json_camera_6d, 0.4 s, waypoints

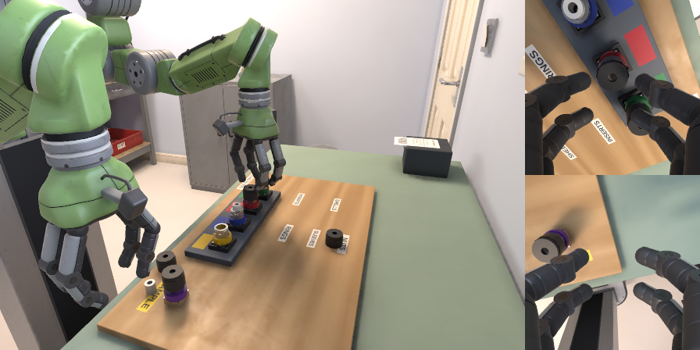R -180 121 397, 2 91 40, -56 35 -75, 40, tips 18 -28 147, 18 28 147, -18 28 147, -18 -28 146. L -11 6 679, 2 92 40, -62 -30 72, 38, tips 18 27 147, 18 -27 147, -18 -26 147, -18 26 146. Base. Camera 374, -2 -91 -40
{"right": {"position": [-0.180, 0.121, 0.397], "rotation": [0.825, 0.210, -0.524, -0.564, 0.346, -0.750], "gripper": 0.040, "thumb": [0.018, -0.028, 0.147], "index": [0.018, 0.028, 0.147], "middle": [-0.018, 0.028, 0.147], "ring": [-0.018, -0.028, 0.146]}, "left": {"position": [-0.011, 0.006, 0.679], "rotation": [-0.784, 0.265, -0.561, -0.620, -0.303, 0.723], "gripper": 0.038, "thumb": [0.018, 0.027, 0.147], "index": [0.018, -0.027, 0.147], "middle": [-0.018, -0.026, 0.147], "ring": [-0.018, 0.026, 0.146]}, "base": [0.000, 0.000, 0.000]}

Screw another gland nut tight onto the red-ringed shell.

{"right": {"position": [-0.180, 0.121, 0.396], "rotation": [0.823, 0.215, -0.525, -0.567, 0.347, -0.747], "gripper": 0.040, "thumb": [0.018, -0.028, 0.147], "index": [0.018, 0.028, 0.147], "middle": [-0.018, 0.028, 0.147], "ring": [-0.018, -0.028, 0.147]}, "left": {"position": [-0.015, 0.021, 0.690], "rotation": [-0.495, 0.360, -0.791, -0.869, -0.184, 0.460], "gripper": 0.037, "thumb": [0.018, 0.027, 0.147], "index": [0.018, -0.027, 0.147], "middle": [-0.018, -0.026, 0.146], "ring": [-0.018, 0.026, 0.146]}, "base": [0.000, 0.000, 0.000]}
